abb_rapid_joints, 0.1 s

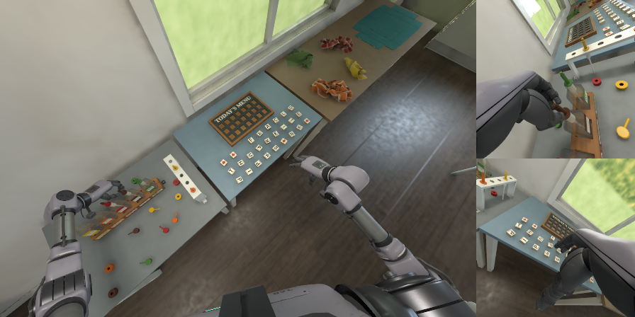R joints -27 42 131 35 -58 1, 350 -330 1092, 0 0 -100, 91 42 0, 96, tips 15 -12 123, 26 105 124, 5 106 125, -16 106 122, -40 102 103. L joints 14 42 59 79 -60 -63, 468 541 981, 3 -7 -100, -86 50 -6, 14, tips 15 -33 124, 22 -64 125, 5 -60 124, -12 -42 56, -28 -39 52. Torso joints 702. Base. Camera 215 -11 1789, 35 -7 -93, -20 -98 0
T_ROB_R: MoveAbsJ [-27.4,41.6,131.2,35.5,-58.3,1.3], vmax, fine, tool0;
T_ROB_R: g_MoveTo 96.0;
T_ROB_R: Set_thumb [15.0,-12.1,123.1];
T_ROB_R: Set_index [25.9,105.5,124.4];
T_ROB_R: Set_middle [5.0,106.4,125.3];
T_ROB_R: Set_ring [-16.1,106.2,121.7];
T_ROB_R: Set_little [-39.7,102.0,103.2];
T_ROB_L: MoveAbsJ [13.7,41.8,58.7,78.7,-59.6,-63.5], vmax, fine, tool0;
T_ROB_L: g_MoveTo 14.2;
T_ROB_L: Set_thumb [15.1,-32.7,124.0];
T_ROB_L: Set_index [22.0,-63.9,124.9];
T_ROB_L: Set_middle [5.0,-59.9,124.5];
T_ROB_L: Set_ring [-11.7,-42.3,56.3];
T_ROB_L: Set_little [-27.6,-39.5,51.5];
Set_torso [701.9];
Set_base [0.0,0.0,0.0];

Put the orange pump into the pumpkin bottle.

T_ROB_R: Set_thumb [15.0,-12.0,123.1];
T_ROB_R: Set_index [25.9,105.4,124.4];
T_ROB_R: Set_ring [-16.1,106.2,121.8];
T_ROB_L: MoveAbsJ [8.9,45.8,69.2,79.7,-59.7,-55.2], vmax, fine, tool0;
T_ROB_L: g_MoveTo 31.2;
T_ROB_L: Set_thumb [15.1,-23.7,125.0];
T_ROB_L: Set_index [22.7,-71.3,125.4];
T_ROB_L: Set_middle [5.0,-69.9,125.5];
T_ROB_L: Set_ring [-11.7,-42.3,62.3];
T_ROB_L: Set_little [-27.6,-38.5,56.5];
Set_base [0.0,0.1,0.0];
